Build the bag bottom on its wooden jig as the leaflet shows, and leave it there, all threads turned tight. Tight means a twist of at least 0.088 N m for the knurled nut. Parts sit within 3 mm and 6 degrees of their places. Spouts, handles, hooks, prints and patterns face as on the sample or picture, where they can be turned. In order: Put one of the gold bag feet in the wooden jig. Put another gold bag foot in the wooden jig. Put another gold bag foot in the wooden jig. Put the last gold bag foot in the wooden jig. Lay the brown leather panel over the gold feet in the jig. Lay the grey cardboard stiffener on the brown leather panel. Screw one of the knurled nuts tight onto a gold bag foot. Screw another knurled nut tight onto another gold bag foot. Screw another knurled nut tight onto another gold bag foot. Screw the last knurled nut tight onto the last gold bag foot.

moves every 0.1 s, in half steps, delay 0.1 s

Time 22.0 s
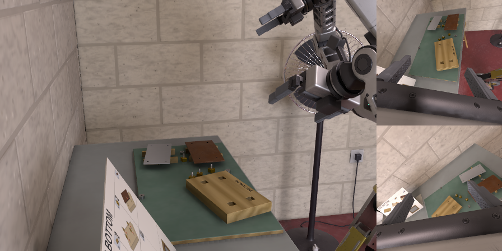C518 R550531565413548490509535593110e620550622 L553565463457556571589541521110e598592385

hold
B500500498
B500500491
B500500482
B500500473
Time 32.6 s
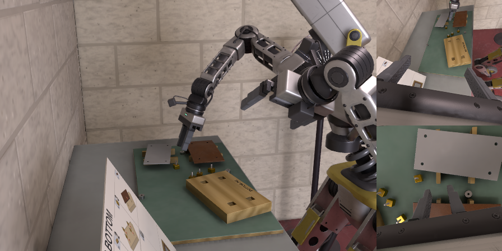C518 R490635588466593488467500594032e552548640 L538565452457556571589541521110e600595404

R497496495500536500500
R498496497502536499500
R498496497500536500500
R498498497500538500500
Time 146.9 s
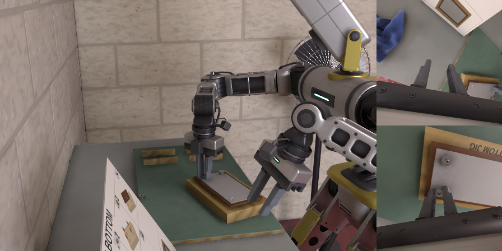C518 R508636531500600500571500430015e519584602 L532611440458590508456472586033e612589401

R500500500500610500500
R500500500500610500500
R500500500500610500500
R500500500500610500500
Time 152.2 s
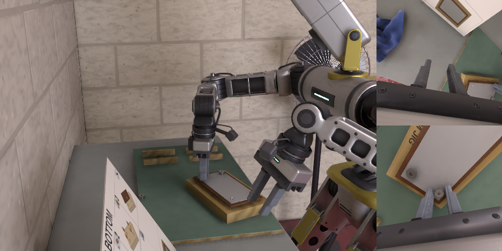C518 R508636531499600500491500400025e520585602 L532611440458590508456472586033e612589401

R500498500500390500500
R500500500502390499500
R500500500503390500500
R500500500500396500500
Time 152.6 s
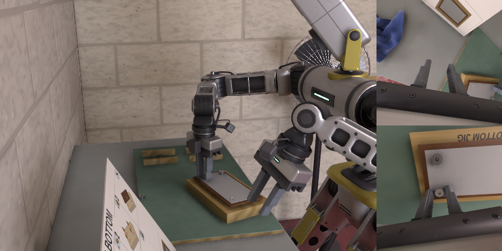C518 R508636531500600499560500420025e519583602 L532611440458590508456472586033e612589401

R500500500500436500500
R500500500500478500500
hold
R500500500500500500475
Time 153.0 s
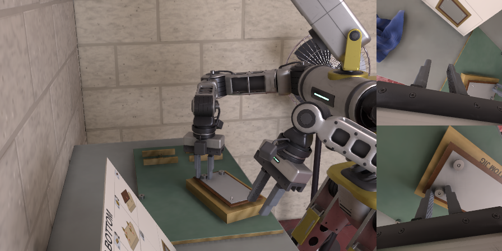C518 R508636531500600500594500467025e519583602 L532611440458590508456472586033e612589401

hold
hold
hold
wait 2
R500500500500546500500
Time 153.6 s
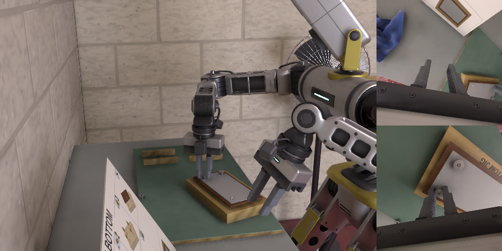C518 R508636531500600500595500468015e519583602 L532611440458590508456472586033e612589401

R500500500500592500500
R500500500500606500500
R500500500500606500500
R500500500500608500500
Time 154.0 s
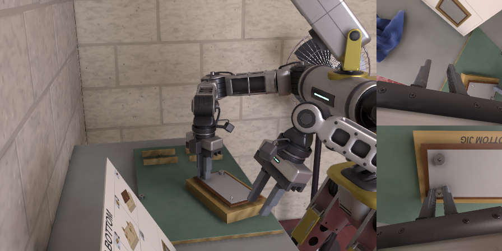C518 R508636531500600500557500418015e519584602 L532611440458590508456472586033e612589401

R500500500500610500500
R500500500500608500500
R500500500501608502500e500502500
R500500500501608502500
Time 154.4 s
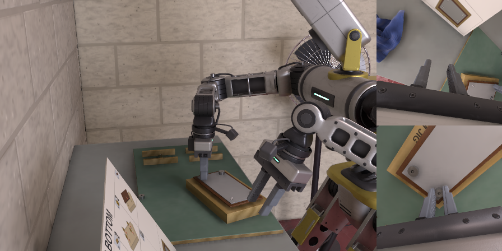C518 R508636531500600500478500402015e520585602 L532611440458590508456472586033e612589401

R500500500500608500500
R500500500500608500500
R500500500500610500500
R500500500500610500500
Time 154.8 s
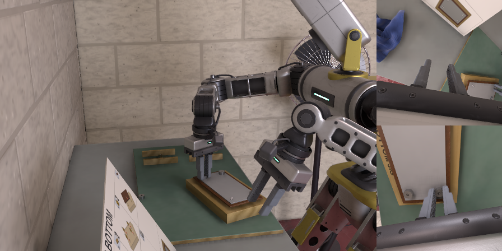C518 R508636531499600501414500449015e520587602 L532611440458590508456472586033e612589401

R500500500500608500500
R500500500500608500500
R500500500500610500500
R500500500500610500500
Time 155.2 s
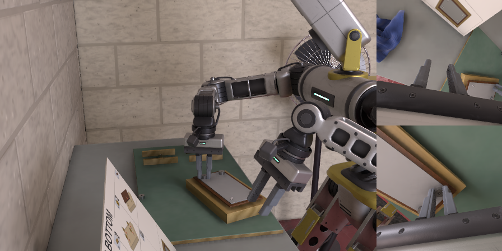C518 R508636531500600501404500528015e520589601 L532611440458590508456472586033e612589401

R500500500500610500500
R500500500500610500500
R500500500501610502500e500502500
R500500500501610502500
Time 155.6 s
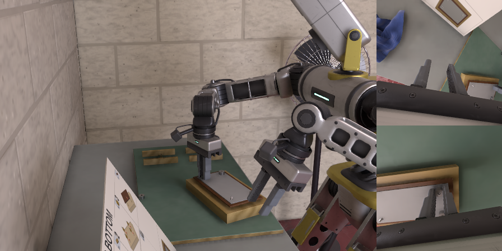C518 R508637531501600500455500589015e520591601 L532611440458590508456472586033e612589401

R500500500500610500500
R500498500500610500500
R500498500500610500500
R500498500500610500500
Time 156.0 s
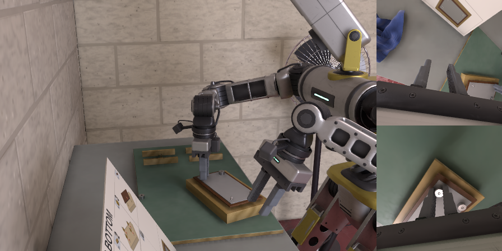C518 R508637531500600500534500594015e521592601 L532611440458590508456472586033e612589401

R500500500500604500500
R500500500500566500500
hold
hold
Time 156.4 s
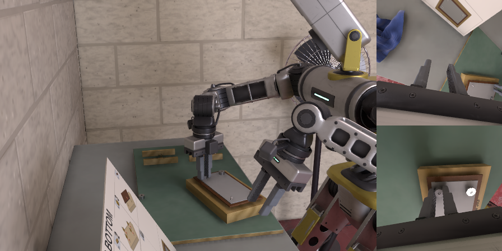C518 R508637531500600500580500560015e521595601 L532611440458590508456472586033e612589401

hold
R500498500500502500510
hold
R500500500
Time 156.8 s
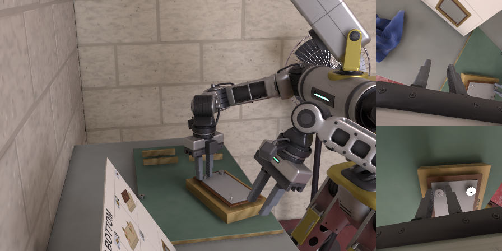C518 R508636531500600500581500559025e521595601 L532611440458590508456472586033e612589401

hold
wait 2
R500500500500454500500
R500500500500408500500
R500500500500392500500
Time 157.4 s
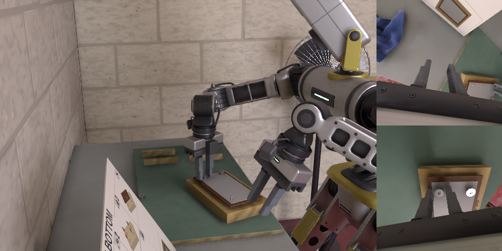C518 R508636531500600500578500562025e521594601 L532611440458590508456472586033e612589401

R500500500500390500500
R500500500500390500500
R500500500500390500500
R500500500500390500500
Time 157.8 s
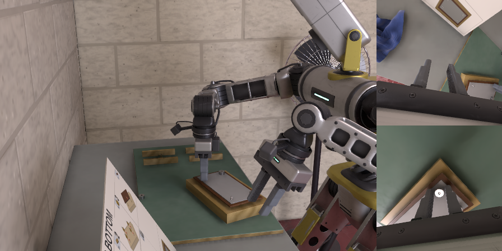C518 R508636531501600500498500600025e520592601 L532611440458590508456472586033e612589401

R498500501500390500500
R498498501500390500500
R500500500500390500500
R500500500500390500500
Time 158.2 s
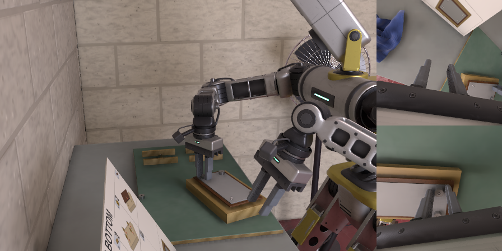C518 R508636531500600501425500566025e520589601 L532611440458590508456472586033e612589401

R500496500500398500500
R500484500500436500500
R496472505500476500500
R483472531500494500500
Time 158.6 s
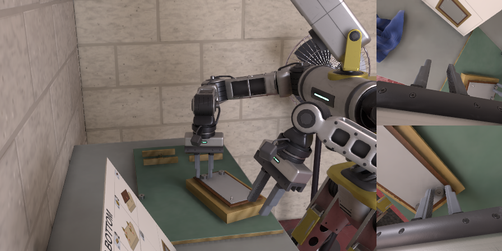C518 R508635531500600501400500503025e520587601 L532611440458590508456472586033e612589401

R468480562500496500500
R455490583500494500500
R450498592500494500503
R448502593500494500500
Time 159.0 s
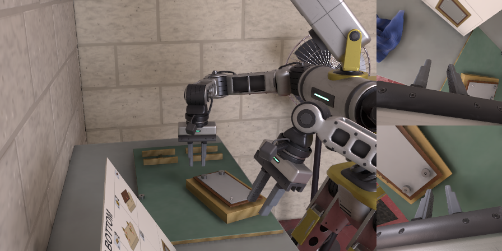C518 R501630543499600501400500498025e522584611 L532611440458590508456472586033e612589401

R448502593500494500500
R447502596500494500500
R447502596500492500500
R449502594500492500500
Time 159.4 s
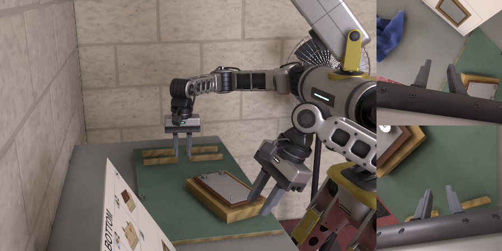C518 R490631564500600500400500493028e529583624 L532611440458590508456472586033e612589401

R448500593500494500500
R446500594501494502500
R448502593501492502503
R454510584502494499500
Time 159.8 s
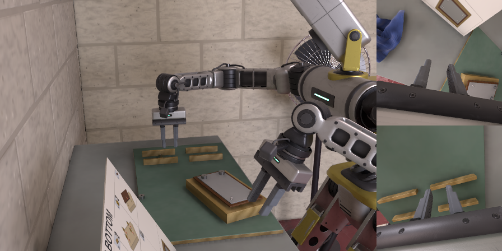C518 R480631582500600500401500489028e534582631 L532611440458590508456472586033e612589401

R462520568500494500500
R477530541
R492532516
R498522501
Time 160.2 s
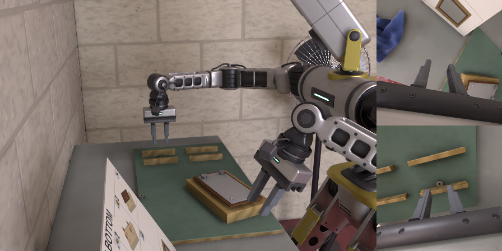C518 R471635600500600500401500484031e536583632 L532611440458590508456472586033e612589401

hold
R502500499
hold
R500502500
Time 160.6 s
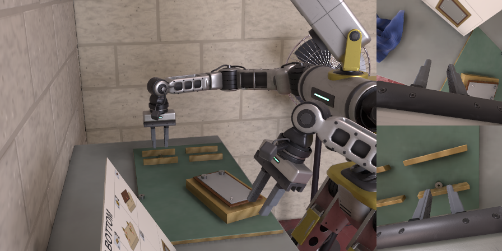C518 R471638600500600500401500484031e536584632 L532611440458590508456472586033e612589401

R502514499
R500526497
R500530497
R500528497e499502498
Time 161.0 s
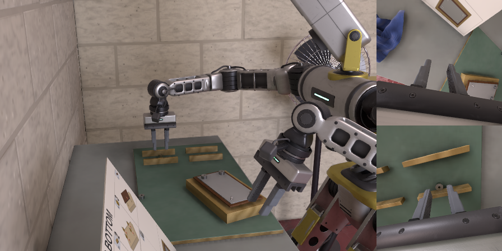C518 R471641599500600500401500484031e536585632 L532611440458590508456472586033e612589401

R500526497
R500520500
R500512500
hold
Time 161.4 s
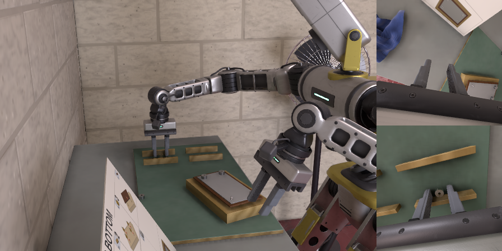C518 R471646599500600500401500484031e536586631 L532611440458590508456472586033e612589401

hold
R500500500500500500469
hold
hold
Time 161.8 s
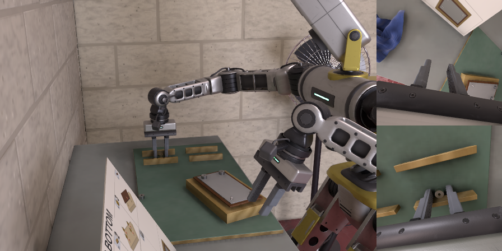C518 R471647599500600500401500484016e536586631 L532611440458590508456472586033e612589401

hold
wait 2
R500482500
R502462499
R503436493500494500500
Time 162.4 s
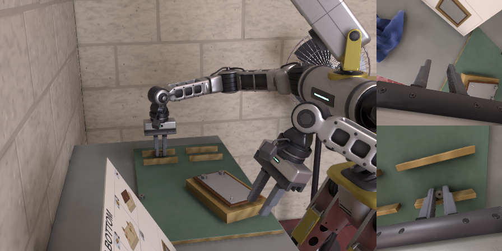C518 R471644599500600500401500484015e536585631 L532611440458590508456472586033e612589401

R507420485502488499500
R516436471502478499500
R523464459500468500500
R524486454500462500500
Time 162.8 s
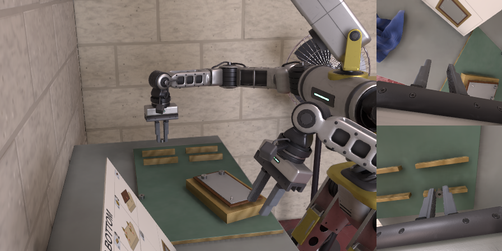C518 R474630594500600501404500471015e535581632 L532611440458590508456472586033e612589401

R525494453500462500500
R527498452499462498500
R525500453499462498500
R525500453500462500500
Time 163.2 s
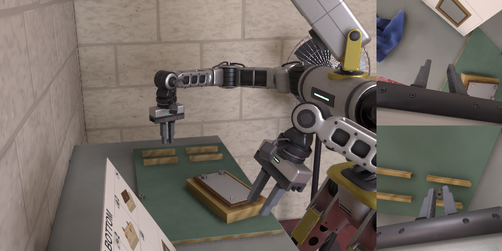C518 R479629584500600500417500445015e534581631 L532611440458590508456472586033e612589401

R525498453500462500500
R525498453500464500500
R525498453499464498500
R525498453499462498500
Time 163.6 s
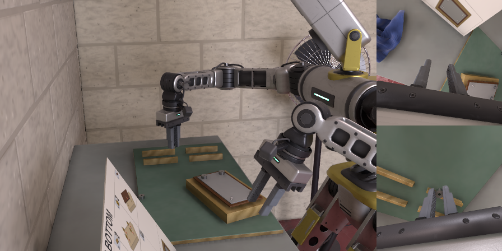C518 R485629573499600500436500424015e532581628 L532611440458590508456472586033e612589401

R525496453500462500500
R525498453500462500500
R525498453500462500500
R527498454500462500500
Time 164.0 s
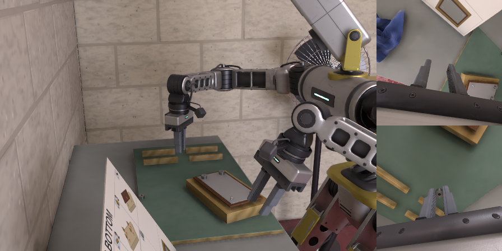C518 R490628563500600500461500408015e529582624 L532611440458590508456472586033e612589401

R525498453500464500500
R525498453499464498500
R525498453499462498500e485496472
R525498453498462501500e485492472
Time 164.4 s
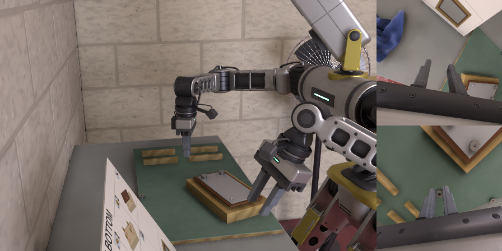C518 R496628552500600500488500401015e526582618 L532611440458590508456472586033e612589401

R525498453498462501500
R525498453500462500500
R525498453500464500500
R527498454500464500500
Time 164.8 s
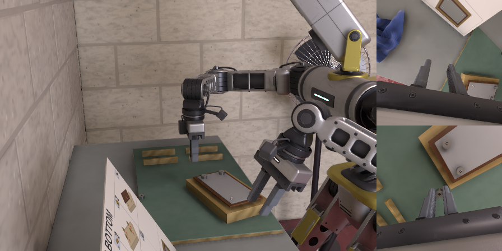C518 R501627543500600500514500401015e522581612 L532611440458590508456472586033e612589401

R527498454500462500500
R525498453500462500500
R525496453500462500500
R525496453500462500500
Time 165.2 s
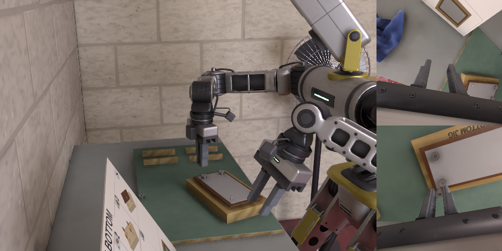C518 R507627531500600500545500411015e519581603 L532611440458590508456472586033e612589401

R525498453500462500500
R525498453500462500500
R525498453499464498500
R525498453499464498500
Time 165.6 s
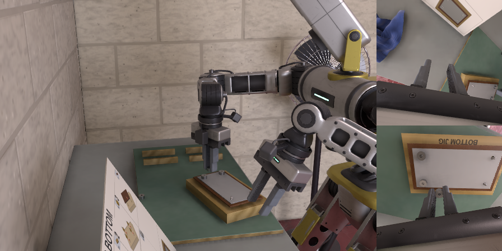C518 R512626522500600500566500425015e517581594 L532611440458590508456472586033e612589401

R524498454498462501500
R524498454498462501500
R525498453500462500500
R525498453500462500500
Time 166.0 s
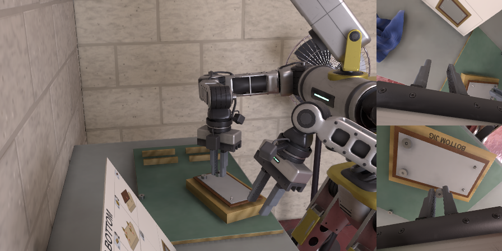C518 R518626510500600499587500450015e516580584 L532611440458590508456472586033e612589401

R527498454500464500500
R525504456500464500500
R523510457500466500500
R515522472498478501500
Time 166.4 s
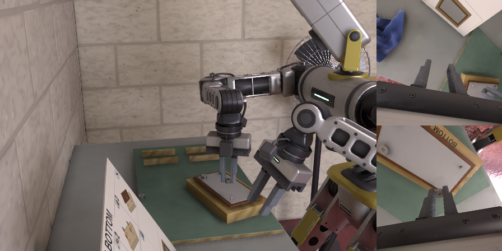C518 R523626500500600500597500476015e517580573 L532611440458590508456472586033e612589401

R505528489
R502520499
hold
hold
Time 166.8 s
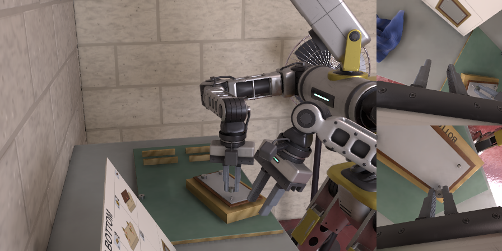C518 R525631498500600499598500483015e518582570 L532611440458590508456472586033e612589401

hold
R500508500502490499500
R500516500502482499500
R500516500500484500500
R500514500
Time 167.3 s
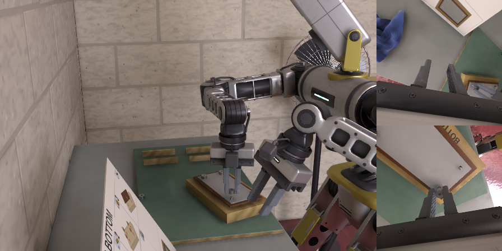C518 R525632498500600500599500489015e518582569 L532611440458590508456472586033e612589401

R500512500500496500500
R500510500
R500510500
R500510500
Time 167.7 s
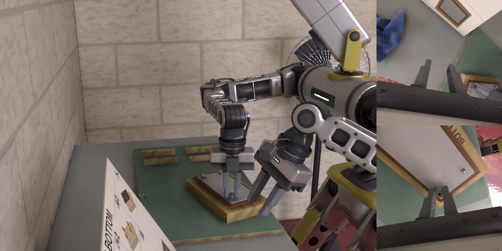C518 R525635498500600500600500494015e518584570 L532611440458590508456472586033e612589401

hold
hold
R500504500500546500500
R502504499500594500500
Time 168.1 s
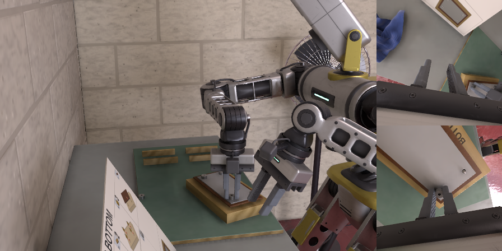C518 R525636498500600500600500494015e518584570 L532611440458590508456472586033e612589401

R502504499500610500500
R502504499500610500500
R502504499500612500500
R500504497500612500500e503516498
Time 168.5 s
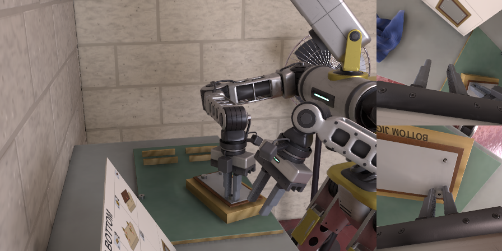C518 R525636498500600500569500427015e518585569 L532611440458590508456472586033e612589401

R499502498500612500500
R499502498500612500500
R499502498500612500500
R499502498500612500500
